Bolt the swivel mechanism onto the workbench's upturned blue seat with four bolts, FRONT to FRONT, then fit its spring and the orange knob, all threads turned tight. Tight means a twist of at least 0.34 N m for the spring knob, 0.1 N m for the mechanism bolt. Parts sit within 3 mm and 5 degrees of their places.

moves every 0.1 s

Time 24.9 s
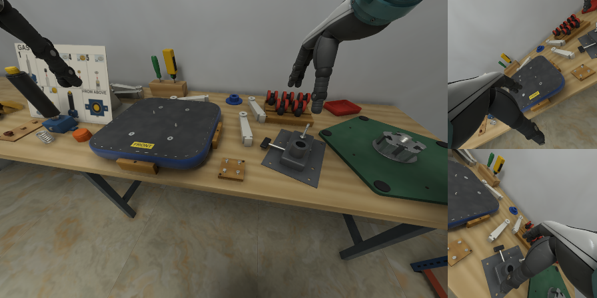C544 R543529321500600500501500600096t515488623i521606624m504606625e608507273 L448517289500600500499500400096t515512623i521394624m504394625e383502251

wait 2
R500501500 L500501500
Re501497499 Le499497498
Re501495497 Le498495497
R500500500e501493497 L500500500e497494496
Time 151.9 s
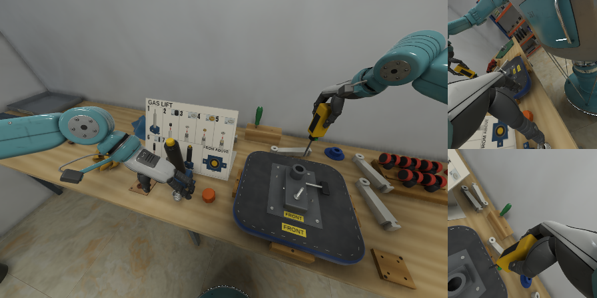C544 R583564352504600502495498600035t517521624i523571625m505571626e626529262 L466588300500600500401500513096t515512623i521394624m504394625e382535271

B541490569
B537490563
B531491554
B525493542
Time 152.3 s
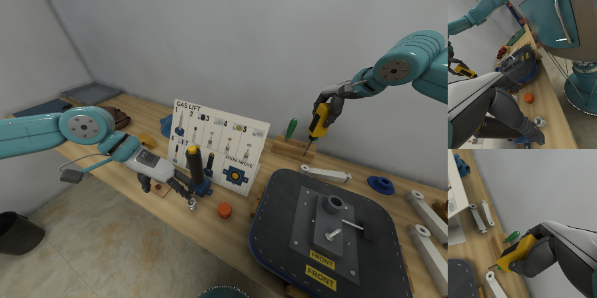C544 R583564352504600502495499600035t517521624i523571625m505571626e625529268 L466588300500600500401500513096t515512623i521394624m504394625e381535269

B517495528
B508498514
hold
hold
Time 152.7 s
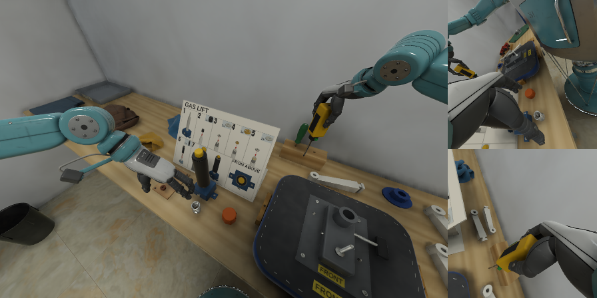C544 R583564352504600502495499600035t517521624i523571625m505571626e625529268 L466588300500600500401500513096t515512623i521394624m504394625e381535269

hold
Rt504542483
hold
hold
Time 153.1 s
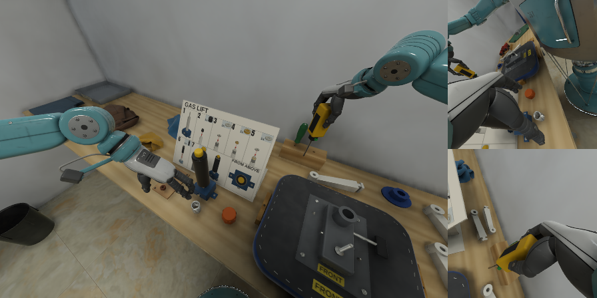C544 R583564352504600502495498600035t518521624i523571625m505571626e625529268 L466588300500600500401500513096t515512623i521394624m504394625e381535270

hold
hold
Li501500500
Li502500500m501500500
Li502500500m502500500
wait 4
R511501508500506500500 L505513504500501500500t500499500i501503501m500501500
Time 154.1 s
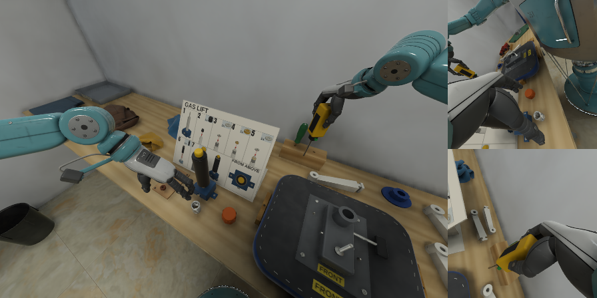C544 R583564352504600502495498600035t518521624i523571625m505571626e625529268 L466588300500600500401500513096t515512623i523394624m506394625e381535270

R522503517500511500500 L509526507500502500500t500494501i501510501m500507500
R528505523500514500500 L512535510500503500500t500489501i500515501m500512500
R527504523500514500500 L513536511500503500500t500485501i500512500m500512500
R524503519500513500500 L512532509500503500500t500487500i500511500m500512500
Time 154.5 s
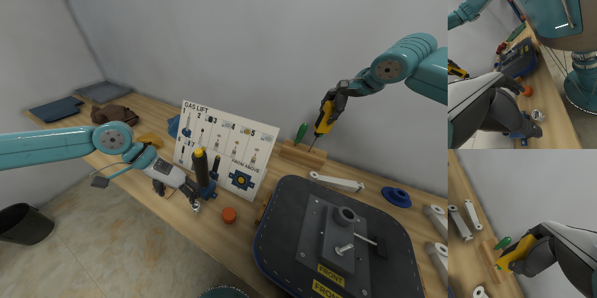C544 R593566360504600501513499599035t518521624i523571625m505571626e623530271 L470601304500600500401500516080t515501624i524409626m506405625e386540276

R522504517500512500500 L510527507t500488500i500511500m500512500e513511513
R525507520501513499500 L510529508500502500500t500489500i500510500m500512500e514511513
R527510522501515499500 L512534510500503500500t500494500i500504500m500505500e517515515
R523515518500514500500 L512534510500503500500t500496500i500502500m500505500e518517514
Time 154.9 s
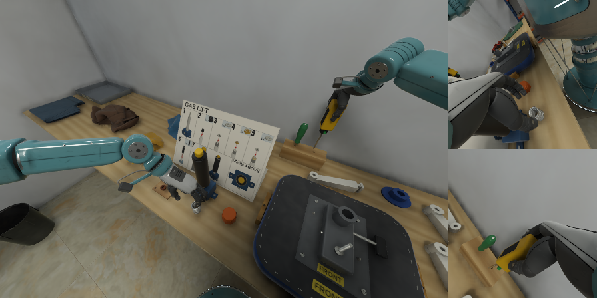C544 R604569368505600500532498595035t518521624i523571625m505571626e619531276 L475614307500600499402500520054t515488624i524420626m506418625e393546282

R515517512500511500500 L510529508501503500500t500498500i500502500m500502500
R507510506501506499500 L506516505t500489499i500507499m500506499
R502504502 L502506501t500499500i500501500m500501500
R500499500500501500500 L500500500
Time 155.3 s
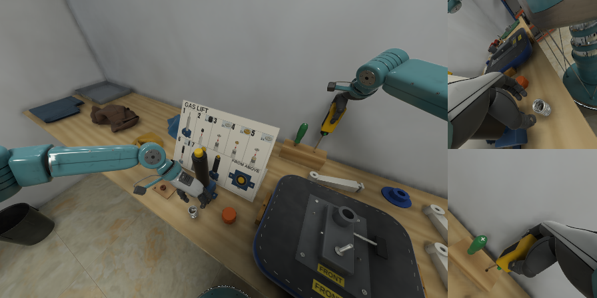C544 R608574372505600500542498591035t518521624i523571625m505571626e616532279 L478622310500600500403500523044t515482624i524424625m506422625e397550285

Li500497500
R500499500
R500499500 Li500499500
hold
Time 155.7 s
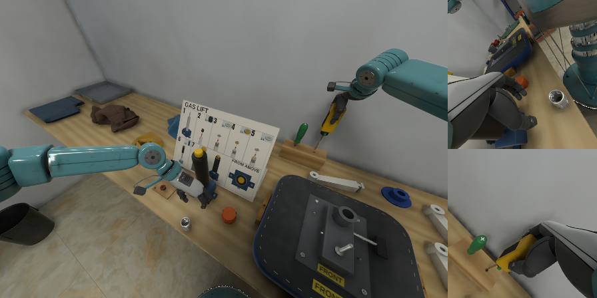C544 R608575372504600499542499591035t518521624i523571625m505571626e616532279 L478622310500600500403500523050t515486624i524421625m506420625e397550285

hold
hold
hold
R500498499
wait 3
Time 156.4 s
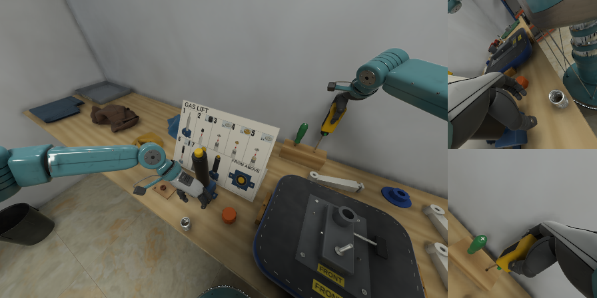C544 R608574371505600499542499591035t518521624i523571625m505571626e616532279 L478622310500600500403500523050t515486624i524421625m506420625e397550285

R499501498501503500500 L496500491500502499500
R499503497501505500500 L491500481499505499500
R500505497500504500500 L488500476499507500500
R500506498 L488499475500507500500
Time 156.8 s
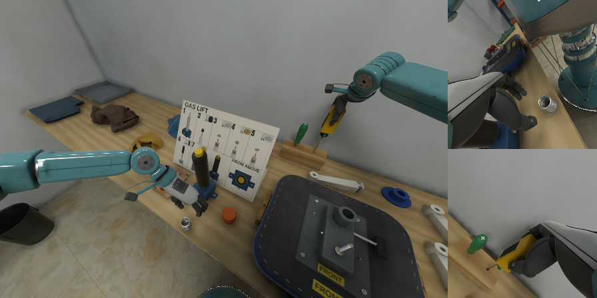C544 R608576371505600500547498588035t518521624i523571625m505571626e617533279 L474621302500600500404500530050t515486624i524421625m506420625e393550282

R500508499 L488500477500506500500
R500507499 L489500480500505500500e490496491
R500504500 L494500488
L498500495500502500500
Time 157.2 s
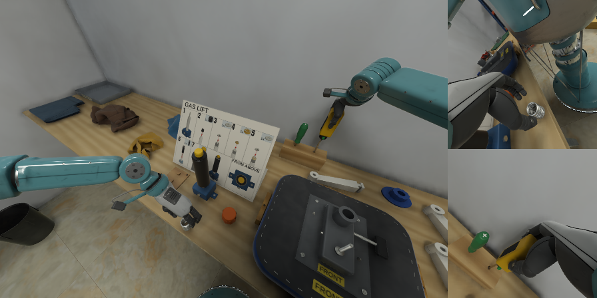C544 R608579370505600500547498588035t518521624i523571625m505571626e617534279 L471621295501600500406501535050t515486624i524421625m506420625e389549278

hold
L500500500
hold
R500504500
R500513500e500501500
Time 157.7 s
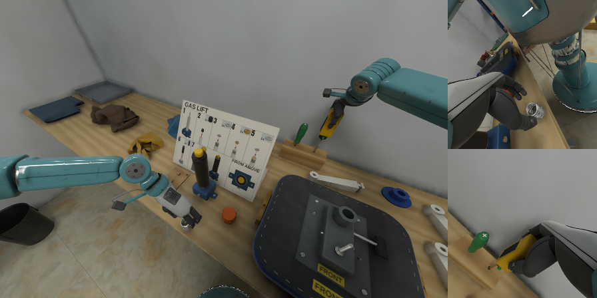C544 R608580371505600500547498588035t518521624i523571625m505571626e617534279 L471621295501600500407501536050t515486624i524421625m506420625e389549278

R500520499
R499522499
R500523499
R500521500
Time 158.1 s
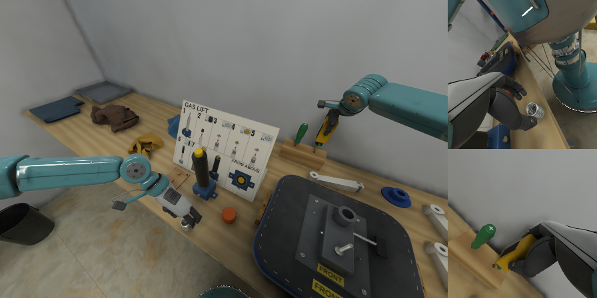C544 R608588370505600500547498588035t518521624i523571625m505571626e617538279 L471622295500600500407500536050t515486624i524421625m506420625e389549278

R500515500
R500506500
R500501500
hold
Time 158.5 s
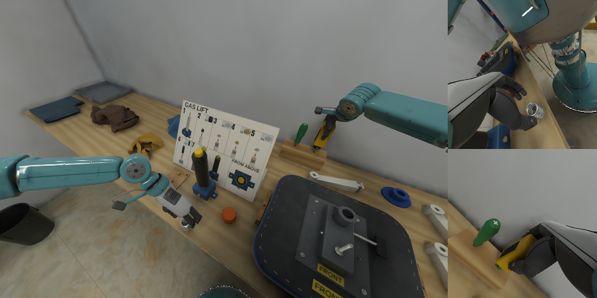C544 R608593371505600500547498588035t518521624i523571625m505571626e617539279 L471622295500600500407501536050t515486624i524421625m506420625e389549278

hold
R500499499t502533489i498483495m500485494 L500505500
Rt501512498i499494499m500495499 L500509500
R499499499t500499500i500501500m500501500 L500513499
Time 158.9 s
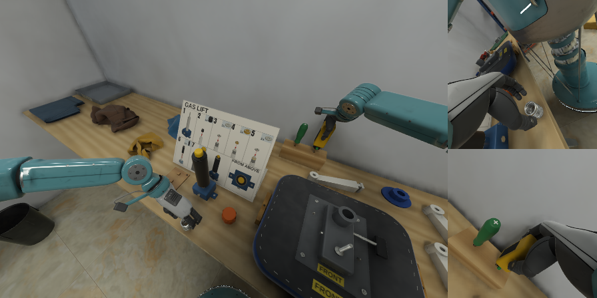C544 R608594370505600500547498588037t519519625i523572626m506571626e617539279 L471624295500600500407500536050t515486624i524421625m506420625e389550278

Rt500499500 L500514499
R499497499t500499500i500502500m500502500 L500515500
R500494499t500499500i500502500m500502500 L500514500t500497500i500503500m501503500
R500487499t499495499i500505500m500505500 L500510500t500495500i500505500m501505500
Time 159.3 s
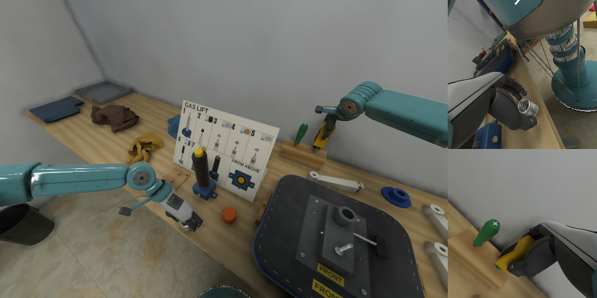C544 R608592370505600500547498588042t518517625i523574626m506574626e617539279 L471630295500600500407501536048t515485624i524422625m506422625e391554279

R500480499t498491499i500510500m500510499 L499505500t500495500i500505500m500505500
R499474500t498494500i500508500m500507500 L500502500t500495500i500505500m500505500
R499471499t498498500i500503499m501504499 L501500500t500496500i500505500m500505500
R499471496500498500500i501499500 Lt500496500i500505500m500505500
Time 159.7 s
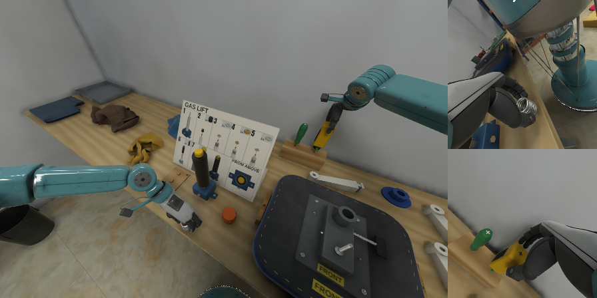C544 R608581370504600500546498589056t516511624i523582625m506582625e617536278 L471631295500600500407500536036t515479624i524429625m507428625e391554279

R499472491500495500500 L501499500t500496500i500505500m500505500
R497480478499489500500t499501500e516491482 L501500499t500496500i500505500m500505500
R494488467499485501500e524494470 Lt500496500i500505500m500505500
R493494461499483501500 Lt499500500i500505500m500505500
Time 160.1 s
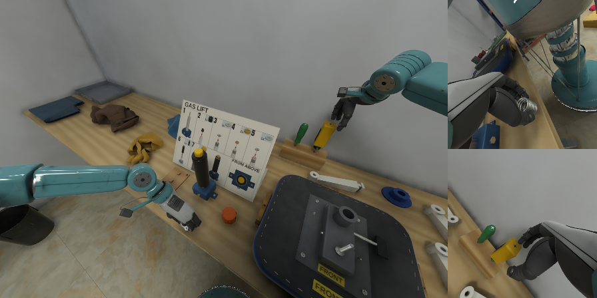C544 R606573359504600500531498595055t515512624i524581626m507582625e624532270 L471630295501600500407501536028t516477625i524434626m507433626e391554279

R493496460499482502500 Lt500497499i500502499m500501499
R493499461499482502500 Lt500490498i499503499m500503499
R494500463499483501500 Lt501483496i499505498m500505497
R494501464499484501500 Lt501483496i499507498m499506497
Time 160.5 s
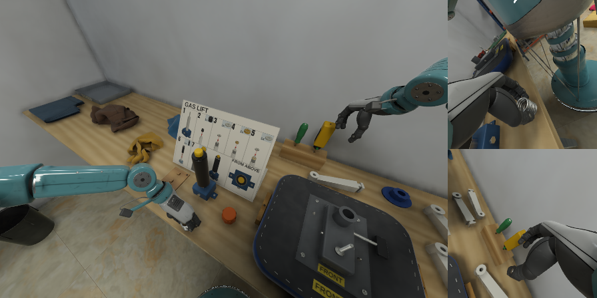C544 R603572345503600500509499600055t515512624i524581626m507582625e632534256 L471631295501600500407501536026t515475624i524434625m507434625e391554279

R494501465499485501500 Lt502484496i499508498m499508497
R494502463499484501500
R493503462499483502500
R493506461499482502500 Lt501484496
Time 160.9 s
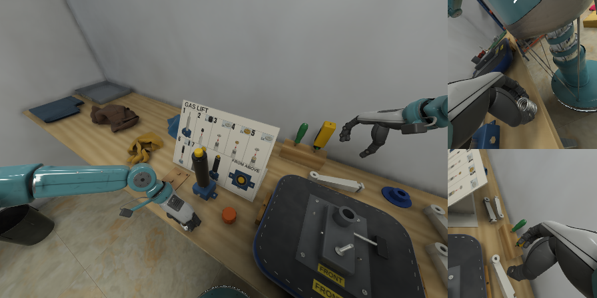C544 R600573328501600500483500598055t515512624i524581626m507582625e637536242 L471631295501600500407501536025t516475624i524434625m506435625e391554279

R493510463499483501500
R495515470500484501500
R496518480500487501500
R498512490499493501500
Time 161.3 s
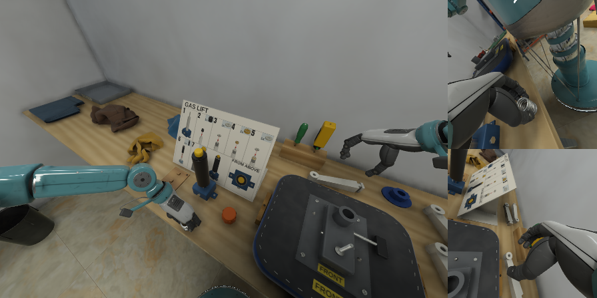C544 R598579317500600501463499593055t515512624i524581626m507582625e639538230 L471631295501600500407501536025t516475624i524434625m506434625e391554279

R499505496
hold
R501500500500500500500
hold
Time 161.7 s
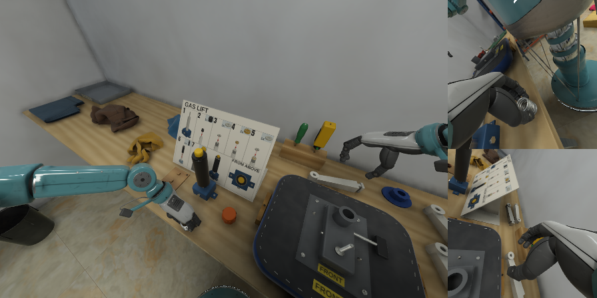C544 R598580316500600500462500592055t515512624i524581626m507582625e639538229 L471631295500600500407500536025t516475624i524434625m506434625e391554279

R500500501
hold
hold
R500501500
hold
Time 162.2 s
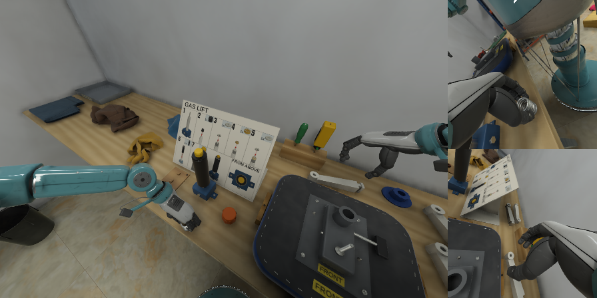C544 R598580316500600500462500592055t515512624i524581626m507582625e639538230 L471631295500600500407500536025t516475624i524434625m506434625e391554279

hold
hold
L502487500500496501500
L504475501500493501500
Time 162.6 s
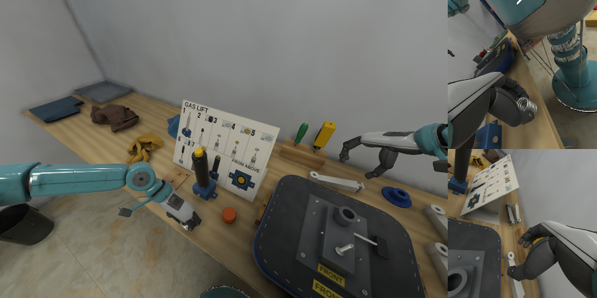C544 R598580316500600500462500592055t515512624i524581626m507582625e639538230 L472629295500600500406500534025t516475624i524434625m506434625e391553279

R500500500 L508470501500488500500e496482499
L513471501499483500500
L517473501500482500500
L518475501500482500500
